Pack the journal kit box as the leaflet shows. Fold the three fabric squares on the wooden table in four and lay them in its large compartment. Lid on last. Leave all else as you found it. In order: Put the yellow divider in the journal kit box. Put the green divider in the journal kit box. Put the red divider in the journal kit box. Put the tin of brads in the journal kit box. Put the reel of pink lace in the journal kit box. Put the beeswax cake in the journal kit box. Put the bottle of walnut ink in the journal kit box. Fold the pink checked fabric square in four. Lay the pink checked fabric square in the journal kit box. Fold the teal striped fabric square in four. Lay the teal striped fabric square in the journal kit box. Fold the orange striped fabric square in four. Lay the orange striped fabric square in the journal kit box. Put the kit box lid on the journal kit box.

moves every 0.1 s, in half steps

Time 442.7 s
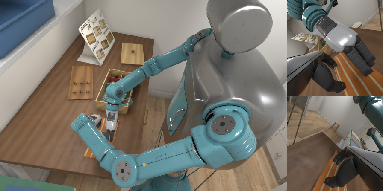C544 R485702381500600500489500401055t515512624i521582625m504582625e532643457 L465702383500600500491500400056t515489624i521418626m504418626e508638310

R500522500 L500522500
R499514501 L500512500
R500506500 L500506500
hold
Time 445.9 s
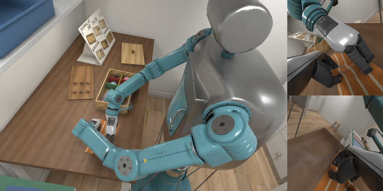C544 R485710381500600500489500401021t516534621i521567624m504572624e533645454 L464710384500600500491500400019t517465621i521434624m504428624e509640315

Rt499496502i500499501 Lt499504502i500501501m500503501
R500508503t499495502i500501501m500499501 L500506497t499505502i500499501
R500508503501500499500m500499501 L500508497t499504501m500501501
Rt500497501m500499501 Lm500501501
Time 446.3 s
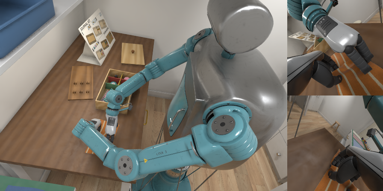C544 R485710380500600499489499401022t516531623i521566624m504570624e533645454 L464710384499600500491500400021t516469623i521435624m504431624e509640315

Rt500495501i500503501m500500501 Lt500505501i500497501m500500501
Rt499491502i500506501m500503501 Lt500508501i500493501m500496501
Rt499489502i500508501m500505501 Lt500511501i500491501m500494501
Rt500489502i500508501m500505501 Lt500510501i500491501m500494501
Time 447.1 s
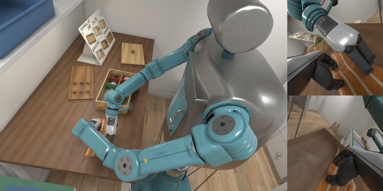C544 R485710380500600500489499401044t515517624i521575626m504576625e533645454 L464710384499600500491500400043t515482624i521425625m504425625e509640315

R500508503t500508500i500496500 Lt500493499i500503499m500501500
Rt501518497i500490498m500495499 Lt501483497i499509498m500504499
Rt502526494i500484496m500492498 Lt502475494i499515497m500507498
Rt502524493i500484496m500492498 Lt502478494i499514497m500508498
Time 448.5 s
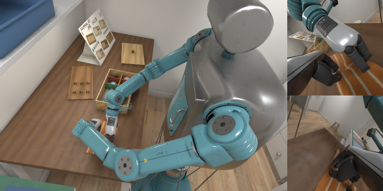C544 R485710380500600499489499401014t515534623i521562624m504565624e533645454 L464710384499600500491500400012t516464623i521439624m504435624e509640315

Rt500490502i500507501 L501510496t499512502i500492501m500496501
R500508503t500490501i500506501m500503501 L501510496t499512502i500493501
Rt500490501m500503501 L500508497t500510501i500494501
Rt500496501i500500501m500500501 Lt500504501i500498501m500500501
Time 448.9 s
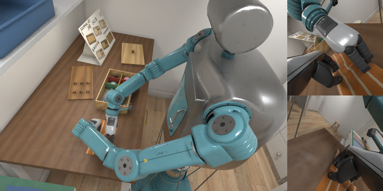C544 R485710380500600500489500401025t515527624i521568625m504567625e533645454 L464710384499600500491500400024t515472624i521433625m504433625e509640315

Rt500505500i500498500m500499500 Lt500497500i500501500
R500508503t501514497i500493498m500496499 Lt501486497i500507498m500503499
Rt502522494i500488496m500493498 Lt502478493i499512496m500506498
Rt502520493i500488496m500493497 Lt502477492i499514496m500507498
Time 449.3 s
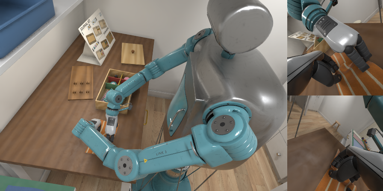C544 R485710381500600500489500401009t516538622i521561624m504563624e533645454 L464710383499600500491500400009t516462622i521439623m504436624e509640315

Rt502516494i500490497m500494498
Rt501512495 Lt501489496i500508498m500504499
R501506501t501511496i499493498 L501506499
Rt501508497i499494498m500497499 L501508499t501491497i500507498m500503500
R500508503t501505498i499496499m500498500 Lt500495499i500505499
hold
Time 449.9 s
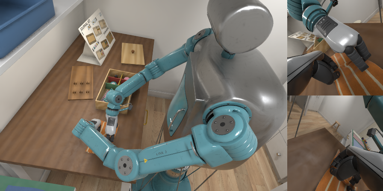C544 R485710380500600499489499401003t516541621i520558623m504560623e533645454 L464710384499600500491500400000t516456621i521442623m504440624e509640315

Rt502513495i500491497m500495499 L500510497t501490496i500508497m500504499
Rt502515494i500490497m500494499 Lt501487495i500510497m500505499
Rt502516493i500489496 Lt501486494i499511496
R500510503t502517493 Lt501485493m500505498
Ri499489496m501494498 L501508496t501484493i499512496m500506498
R502508504
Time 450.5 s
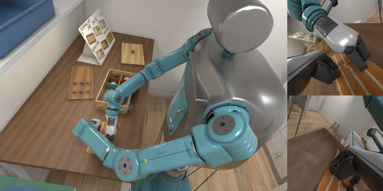C544 R485710380500600499489499401002t516542622i521557623m504559624e533645454 L464710384499600500491500400000t516456621i520442624m504441624e509640315

hold
Rt502518493i500488496 Li500513495m501506498
Lt502483493
Rm500493498
Rt502518492i499487495
Rm500492497 Li499514495m500507498
Rt502519491 L500510497m500507497
hold
Lt502482492
Rt502519492
hold
R500506503 L500506497
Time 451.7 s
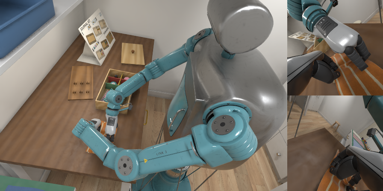C544 R485710380500600499489499401001t516542622i522557624m505559624e533645454 L464710384500600500491500400000t516456622i521442624m504442624e509640315

R500502503 L500502497
R500496503 L500496497
R500486503t502519491i498486495 L500488497i500515494m500507497
R500476500 L501476499
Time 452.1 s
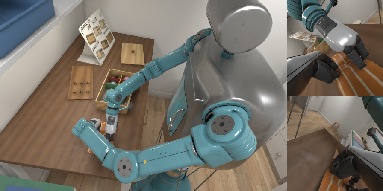C544 R485708381500600500489500401001t516542622i521558625m504559625e533645455 L464708383500600500491500400000t517456622i521442625m504442624e509640314

R499470499m500492497 L500470500
R499468499 L500468500499500499500
R499466501t502520491m500492497 L499466501
R500466503499500499500i500485494 L500466500
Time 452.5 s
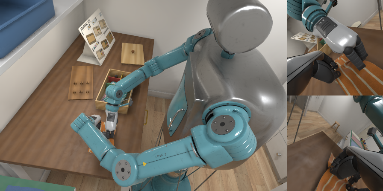C544 R485701381500600500489500401001t516542623i520558625m504558625e532643457 L464701383500600499491499400000t518456622i522442625m503443624e508638311

R499466501496500499500m500491497 L500466500
R499466501492500500500 L499466501
R497466503487502502500m501491496 L499466501
R497468506486502501500t502521491i499485494 L497468500
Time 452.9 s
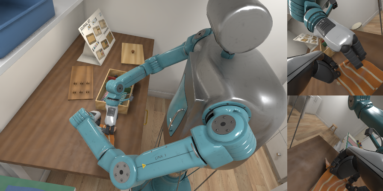C544 R484694381499600493488493401001t516542623i521557625m504558625e532642460 L464694383500600499491499400000t518456622i522442625m503443624e506637308

R500468506486500501500 L497466500
R499468504485500502500 L499466501
R499468504485502502500 L500468503
R499468504487502502500 L499468501
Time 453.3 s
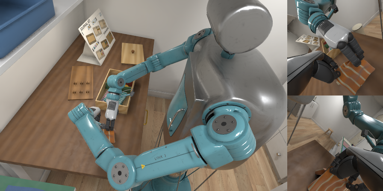C544 R484686382498598482487482402001t516542623i521557625m504558625e535642464 L464686384500600499491499400000t518456622i522442625m503443624e505635307

R499472504489500501500 L497470500
R497476503489500501500 L499476501
R499482504492500500500 L499482501
R500488503 L500488500
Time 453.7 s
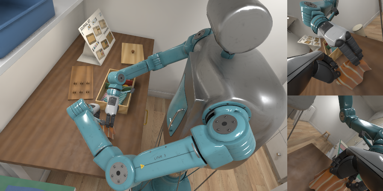C544 R484682383497597476487475404001t516542623i521557625m504558625e536641467 L464681384500600499491499400000t518456622i522442625m503443624e504633306

R500494500497500500500 L500492500
hold
hold
R500500500
